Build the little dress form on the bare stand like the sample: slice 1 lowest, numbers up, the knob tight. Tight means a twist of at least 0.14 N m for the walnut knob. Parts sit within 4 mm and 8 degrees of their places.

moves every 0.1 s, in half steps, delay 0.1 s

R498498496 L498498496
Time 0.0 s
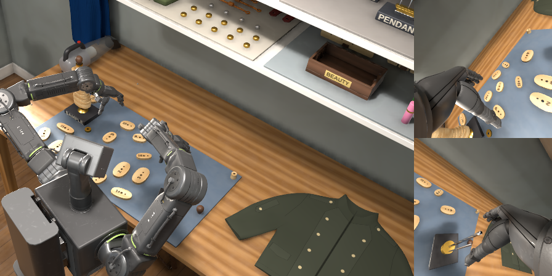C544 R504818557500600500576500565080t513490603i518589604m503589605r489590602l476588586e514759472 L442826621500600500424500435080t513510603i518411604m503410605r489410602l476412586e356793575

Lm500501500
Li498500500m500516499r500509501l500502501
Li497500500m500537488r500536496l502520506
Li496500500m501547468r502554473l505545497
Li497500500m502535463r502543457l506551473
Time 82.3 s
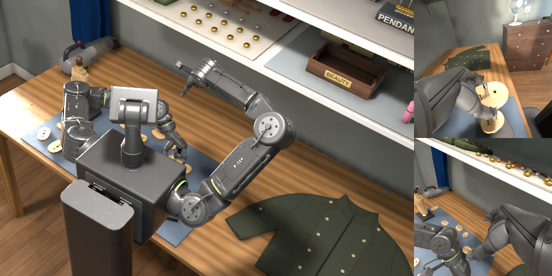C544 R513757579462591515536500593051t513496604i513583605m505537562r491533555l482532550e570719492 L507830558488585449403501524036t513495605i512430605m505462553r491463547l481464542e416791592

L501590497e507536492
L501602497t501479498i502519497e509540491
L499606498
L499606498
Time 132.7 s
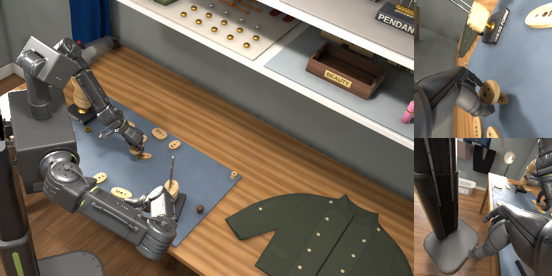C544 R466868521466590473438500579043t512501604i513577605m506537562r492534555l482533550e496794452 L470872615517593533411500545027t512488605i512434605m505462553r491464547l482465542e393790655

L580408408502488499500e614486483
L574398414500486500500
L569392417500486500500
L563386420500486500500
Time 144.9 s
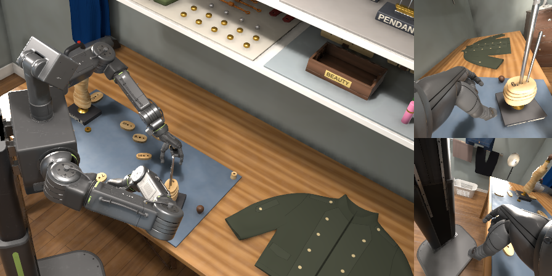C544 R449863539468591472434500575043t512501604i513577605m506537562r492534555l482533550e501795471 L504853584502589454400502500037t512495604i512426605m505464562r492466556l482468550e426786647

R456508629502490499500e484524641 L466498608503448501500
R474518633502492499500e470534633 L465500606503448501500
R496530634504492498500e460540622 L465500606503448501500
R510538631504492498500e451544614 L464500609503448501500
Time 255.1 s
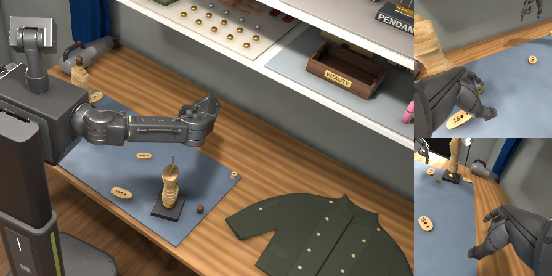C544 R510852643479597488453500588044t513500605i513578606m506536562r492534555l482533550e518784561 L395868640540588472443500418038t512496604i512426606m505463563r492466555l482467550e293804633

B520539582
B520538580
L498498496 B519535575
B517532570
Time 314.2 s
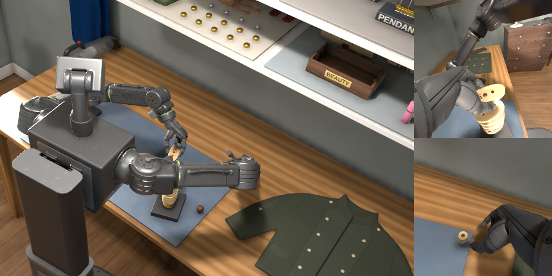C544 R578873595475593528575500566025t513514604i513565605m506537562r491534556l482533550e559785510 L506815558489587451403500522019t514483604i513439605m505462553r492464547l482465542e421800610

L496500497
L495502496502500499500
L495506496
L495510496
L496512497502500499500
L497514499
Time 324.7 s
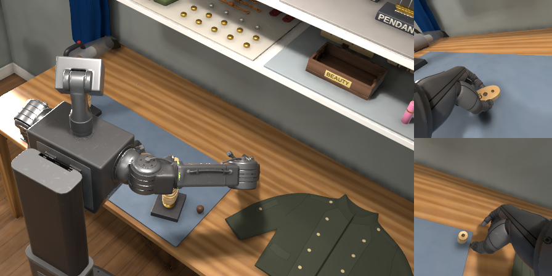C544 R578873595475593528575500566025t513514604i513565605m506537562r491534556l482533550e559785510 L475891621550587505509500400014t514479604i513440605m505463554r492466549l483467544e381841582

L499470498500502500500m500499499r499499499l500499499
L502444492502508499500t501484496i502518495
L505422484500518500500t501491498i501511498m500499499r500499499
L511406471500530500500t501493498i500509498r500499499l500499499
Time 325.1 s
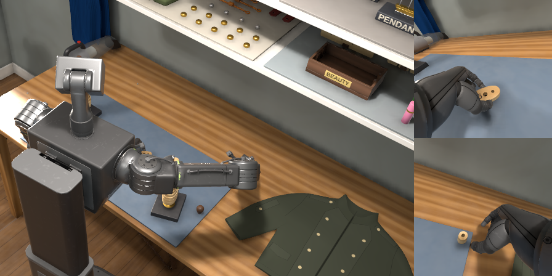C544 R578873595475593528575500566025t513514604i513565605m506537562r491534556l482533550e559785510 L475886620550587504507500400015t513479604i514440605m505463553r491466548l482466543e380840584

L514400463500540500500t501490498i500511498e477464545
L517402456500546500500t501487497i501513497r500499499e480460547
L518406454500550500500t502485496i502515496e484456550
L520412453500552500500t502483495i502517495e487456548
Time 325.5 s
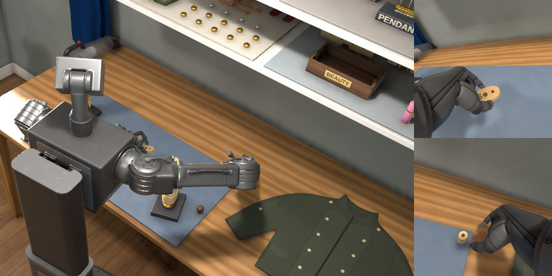C544 R578873595475593528575500566025t513514604i513565605m506537562r491534556l482533550e559785510 L478871615549587494488500401015t513480604i513440605m505462552r492465547l482465542e377835590

L521414454499552498500t502481494i502519494
L519418455499552498500t502480494i503520494
L518422458499552498500
L518424458500552500500
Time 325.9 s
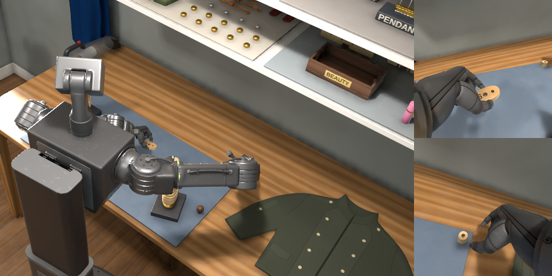C544 R578873595475593528575500566025t513514604i513565605m506537562r491534556l482533550e559785510 L481858607546587481461501408015t513479604i513441605m505462552r492464547l482465542e375829596

L520426457500552500500
L520426457500550500500
L522428456498550501500
L522430456497550499500
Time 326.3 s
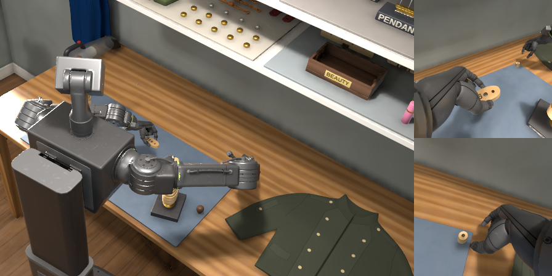C544 R578873595475593528575500566025t513514604i513565605m506537562r491534556l482533550e559785510 L484847601539587470438501421015t513479604i514441605m505462552r492464547l482465542e377822603

L522432454497552499500
L524432453499552498500e535450538
L526434452500552500500e540454535
L527434449500552500500e547456531
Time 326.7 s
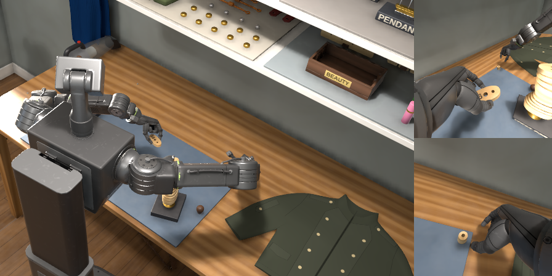C544 R578873595475593528575500566025t513514604i513565605m506537562r491534556l482533550e559785510 L487837593530587460420500441015t513479604i514441605m505462552r492464547l482465542e381815608

L528436448500552500500e553462526
L529438445499550498500e560464522
L530438442499550498500
L532440437499550498500
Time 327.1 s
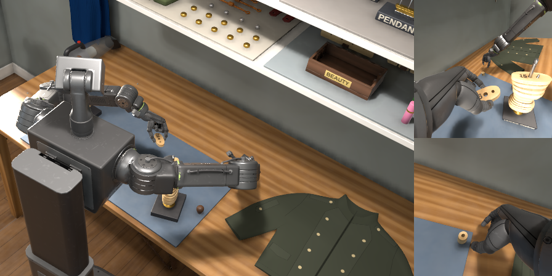C544 R578873595475593528575500566025t513514604i513565605m506537562r491534556l482533550e559785510 L492827585518587454407500464015t513479604i514441605m505462552r492464547l482465542e389809613

L534442433500550500500t501486496i500513496
L538446427500550500500t501492498i500508498
L540448423500550500500
L544450419500550500500
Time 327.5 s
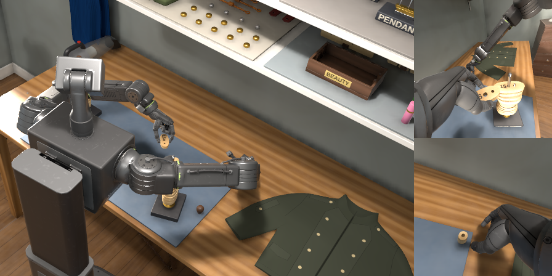C544 R578873595475593528575500566025t513514604i513565605m506537562r491534556l482533550e559785510 L497819575505587451400500491016t514480604i513440605m505462552r492464547l482465542e401804615

L543454417499548498500
L542468422499540498500e587470484
L535488431499532498500e570470487
L521508452500520500500e543482490
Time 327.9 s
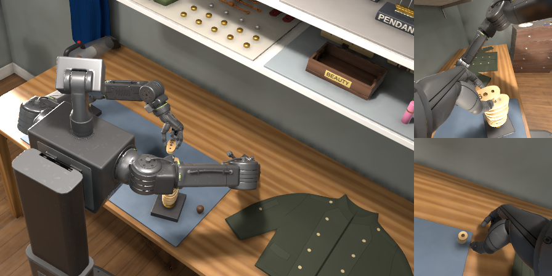C544 R578873595475593528575500566025t513514604i513565605m506537562r491534556l482533550e559785510 L504812563492587451401500515016t514480604i513440605m505462552r492464547l482465542e416800613

L510522472t501491498i501510498e521496493
L500520488i501509498
L498512496499502498500t500492498
hold
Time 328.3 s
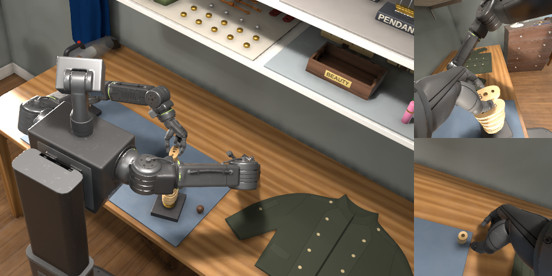C544 R578873595475593528575500566025t513514604i513565605m506537562r491534556l482533550e559785510 L506815558489587451402500522016t514480604i513440605m505462552r492464547l482465542e421798611

hold
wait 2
L496500497
L497502495503502501500
L497506495504502500500
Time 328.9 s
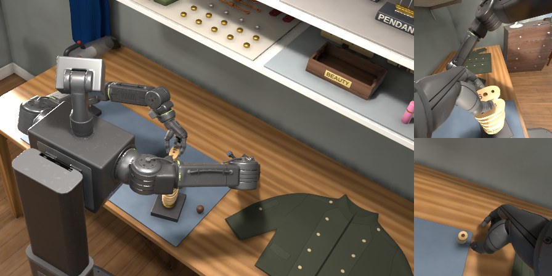C544 R578873595475593528575500566025t513514604i513565605m506537562r491534556l482533550e559785510 L506816558489587451403500522016t514480604i513440605m505462552r492464547l482465542e421799611

L497510495
L496512497
L497514499
L497514499
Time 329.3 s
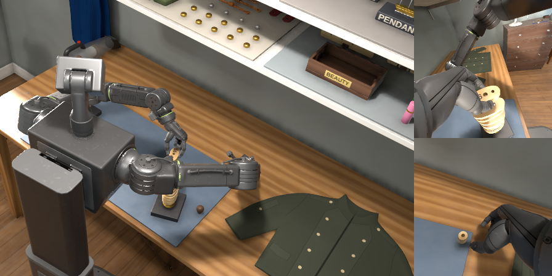C544 R578873595475593528575500566025t513514604i513565605m506537562r491534556l482533550e559785510 L506817557488587453403500523016t514480604i513440605m505462552r492464547l482465542e421799611

L497514499
L497514499
L497514499
L497512499
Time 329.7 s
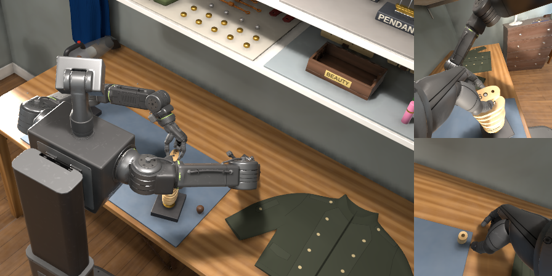C544 R578873595475593528575500566025t513514604i513565605m506537562r491534556l482533550e559785510 L506820557489587453403500523016t514480604i513440605m505462552r492464547l482465542e421800611

hold
hold
hold
hold
hold
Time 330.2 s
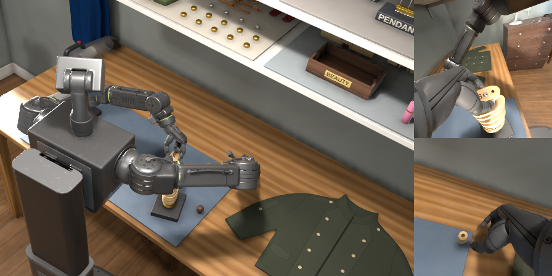C544 R578873595475593528575500566025t513514604i513565605m506537562r491534556l482533550e559785510 L506821557489587453403500523016t514480604i513440605m505462552r492464547l482465542e421801610

hold
L495498498
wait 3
L497508499
L497518499499498498500
L497530499
L497536499
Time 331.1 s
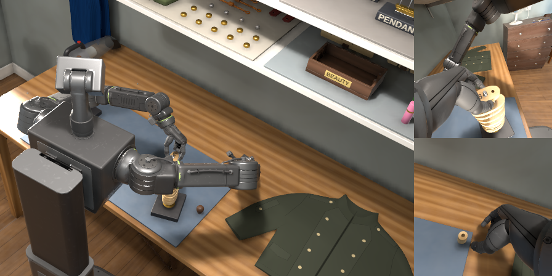C544 R578873595475593528575500566025t513514604i513565605m506537562r491534556l482533550e559785510 L506823557489587453403500523016t514480604i513440605m505462552r492464547l482465542e420802610

L496536497
L496534497
L496526497
L497518499t500493499i501506499
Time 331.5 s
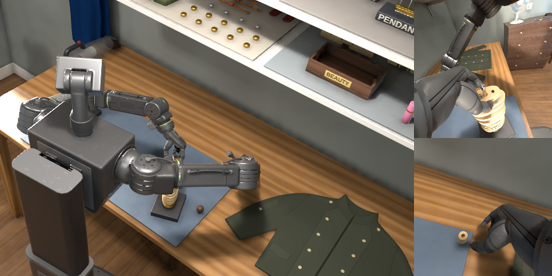C544 R578873595475593528575500566025t513514604i513565605m506537562r491534556l482533550e559785510 L506828557490587452403501522016t514480604i513440605m505462552r492464547l482465542e419805609

L497510499t500498500i500502500
Lt500501500i500499500
Lt500501500i500499500
L497500499t500502500i500498500
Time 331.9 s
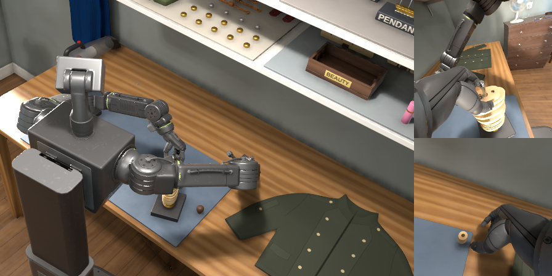C544 R578873595475593528575500566025t513514604i513565605m506537562r491534556l482533550e559785510 L506830557490587452403501522018t513482604i513439605m505462552r492464547l482465542e419806609

Lt500502500i500498500
Lt500503500i500497500
Lt500503500m500501504r500500502l500502502
Lt500503500m500502506r500501503l500502504
L496498500i500499500m500502506r500502506l500501503
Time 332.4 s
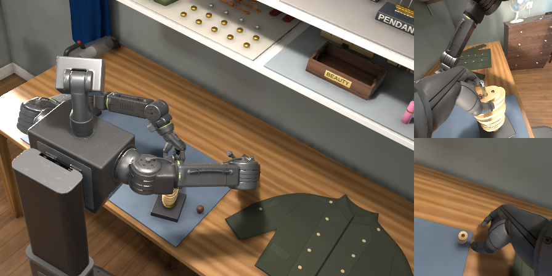C544 R578873595475593528575500566025t513514604i513565605m506537562r491534556l482533550e559785510 L506830557490587452403501522022t513485604i513436605m505463553r492464547l482465543e418806609

L499492510m500500505r500501505l500501505
L501484522m500499504r500500503
L498468542r500500502
L488456557r500500502
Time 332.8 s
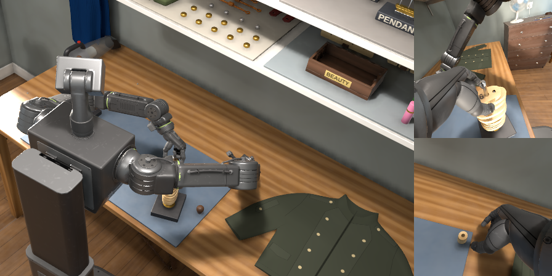C544 R578873595475593528575500566025t513514604i513565605m506537562r491534556l482533550e559785510 L506829559490587452403501522024t513486604i513435605m505464561r492466553l482467548e418806609

L457442558m500500501l501500501
L422436549
L391434534e407470535
L375438521
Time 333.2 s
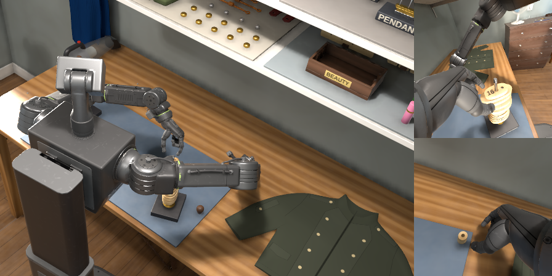C544 R578873595475593528575500566025t513514604i513565605m506537562r491534556l482533550e559785510 L502822567490587452402501522024t513486604i513435605m505463562r492466555l482467550e413802613

L367442511
L364444506
L367448502
L373452501
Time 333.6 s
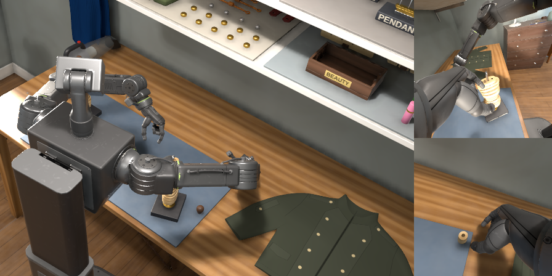C544 R578873595475593528575500566025t513514604i513565605m506537562r491534556l482533550e559785510 L483813570491588453402501522024t513486604i513435605m505463562r492466555l482467550e396798617

L386458501
L402464501
L427474499
L446480498
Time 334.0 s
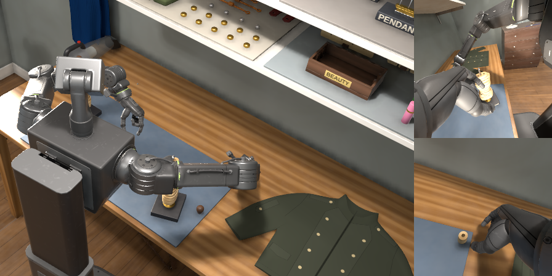C544 R578873595475593528575500566025t513514604i513565605m506537562r491534556l482533550e559785510 L465806571491588453402501522024t513486604i513435605m505463562r492466555l482467550e379795617

L467488498
hold
hold
hold
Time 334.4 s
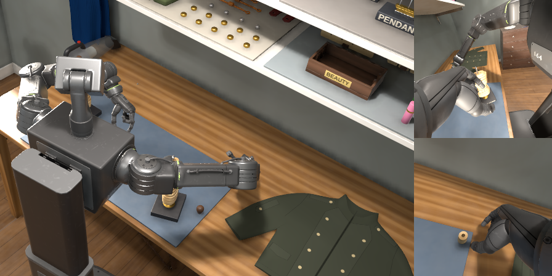C544 R578873595475593528575500566025t513514604i513565605m506537562r491534556l482533550e559785510 L458803571490587453403501522024t513486604i513435605m505463562r492466555l482467550e373793616

hold
R493504504
R490514510
R479528520
R472542529
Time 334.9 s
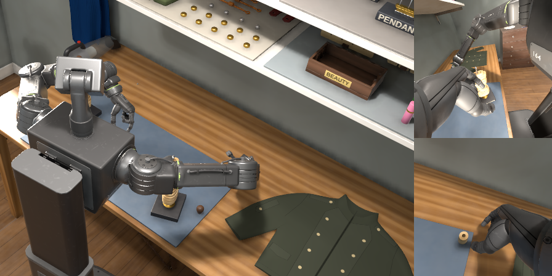C544 R578874596475593528575500566025t513514604i513565605m506537562r491534556l482533550e559786511 L458803571490587452403501522024t513486604i513435605m505463562r492466555l482467550e373793616

R472550531
R474556528
R483552519
R488546511
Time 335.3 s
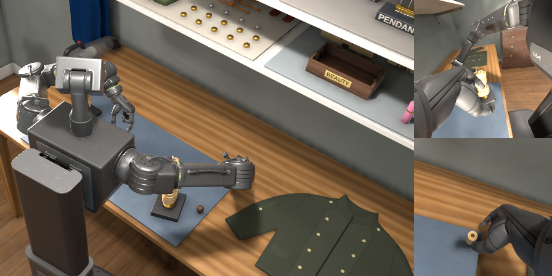C544 R574881600475593528575500567025t513514604i513565605m506537562r491534556l482533550e557793516 L458803571490587452403501522024t513486604i513435605m505463562r492466555l482467550e373793616

R493536504
R497526499
R497516499
hold
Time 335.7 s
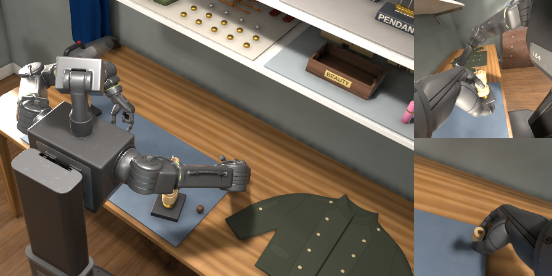C544 R573888602475593528575500566025t513514604i513565605m506537562r491534556l482533550e554798518 L458803571490587452403501522024t513486604i513435605m505463562r492466555l482467550e373793616

hold
R499498498t500503500i500497500
Rt500508500i500491500
Rt500507500i500492500
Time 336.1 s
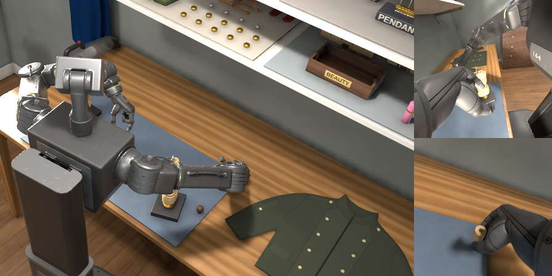C544 R573889602475593528575500566024t513514605i513565605m506537562r491534556l482533550e554800519 L458803571490587452403501522024t513486604i513435605m505463562r492466555l482467550e373793616

Rt500506499i500495499r500500499
Rt500501500i500498500r501500500
Rt500503500i500496500
Rt500501500i500498500
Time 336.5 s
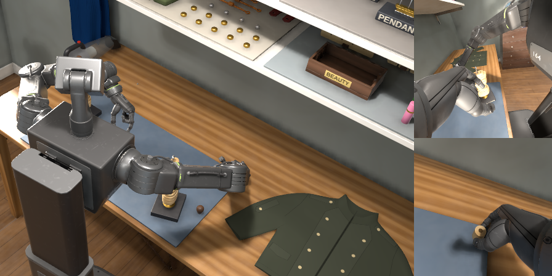C544 R573889602475593528575500566013t513521604i513557605m506537562r492534555l482533550e554800519 L458803571490587452403501522024t513486604i513435605m505463562r492466555l482467550e373793616

Rt500507498i501492498m500500499r500500499l500500499
Rt501512497i502488496m500500497r499500497l501500498
Rt501513496i502488496
Rt501513497i502488497m500500497l501500498
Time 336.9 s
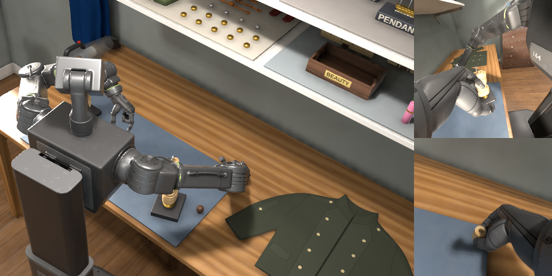C544 R573889602475593528575500566011t513522604i513555605m506537561r492534554l482533549e554800519 L458803571490587452403501522024t513486604i513435605m505463562r492466555l482467550e373793616

Ri501488497m500500497r500500498l500500498
Rr500500498
Rm500500497r500500498l500500498
hold
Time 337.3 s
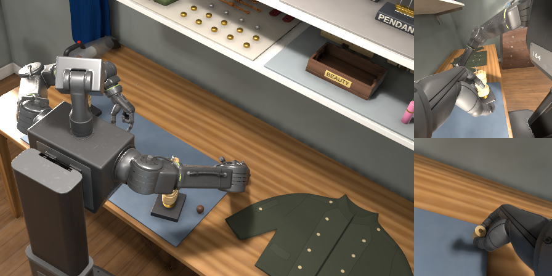C544 R573889602475593528575500566011t513523604i513555605m506537557r492534552l482533547e554800519 L458803571490587452403501522024t513486604i513435605m505463562r492466555l482467550e373793616

Rm500500498r500500498l501501498
Rm500500498r500501498
R497496499
R497484499m500501498r500501498l500501499
R495468496
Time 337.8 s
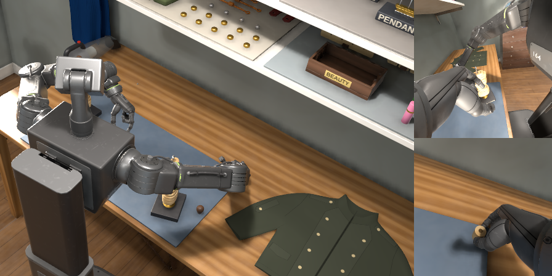C544 R573889602475593528575500566011t513523604i512555605m506537553r492534549l483534544e554799519 L458803571490587452403501522024t513486604i513435605m505463562r492466555l482467550e373793616

R487442489
R473422480e528442460
R455404468e532434442
R438394454e531432428
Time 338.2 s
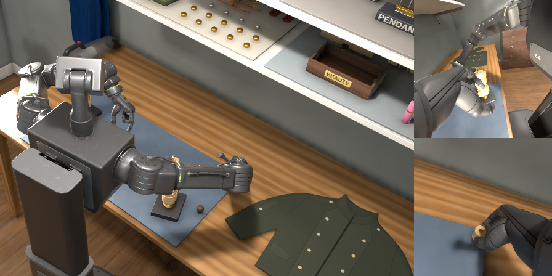C544 R571880601476593528575500566011t513523604i512555605m506538552r492535548l482535543e556795515 L458803571490587452403501522024t513486604i513435605m505463562r492466555l482467550e373793616

R426390445e527436419
R420390441
R416390439
R416394439499496503500
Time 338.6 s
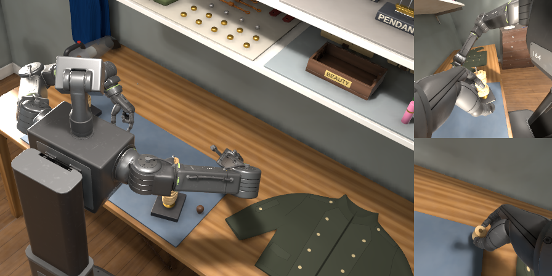C544 R560864593476593528575499566011t513523604i512555605m506538552r492535548l482535543e561785503 L458803571490587452403501522024t513486604i513435605m505463562r492466555l482467550e373793616

R422404445499484503500
R432416451498470501500
R441428459498458501500
R449438464498452501500
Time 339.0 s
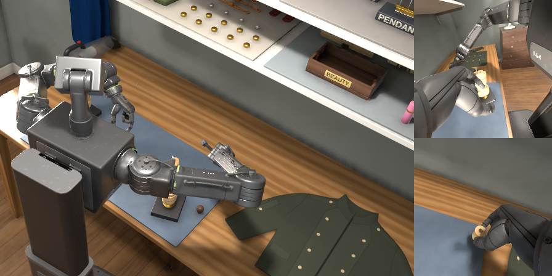C544 R549849585474593526570500572011t513523604i512555605m506538552r492535548l482535543e562779490 L458803571490587452403501522024t513486604i513435605m505463562r492466555l482467550e373793616

R453444469501450502500
R457448471501448502500
R460450472501448502500
R461452475500448500500
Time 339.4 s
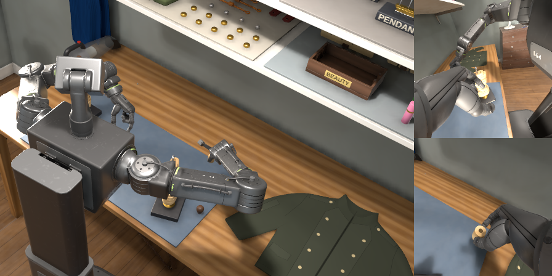C544 R542841580468593518549500587011t513523604i512555605m506538552r492535548l482535543e561775483 L458803571490587452403501522024t513486604i513435605m505463562r492466555l482467550e373793616

R461454475501448502500
R464454476501448502500
R464454476501448502500
R465456478500448500500
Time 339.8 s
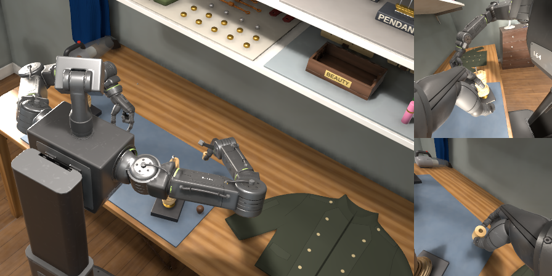C544 R536834576464593509524500597011t513523604i512555605m506538552r492535548l482535543e560773478 L458803571490587452403501522024t513486604i513435605m505463562r492466555l482467550e373793616

R463454479500448500500
R462456477500448500500
R462454477501448502500
R461454475501448502500
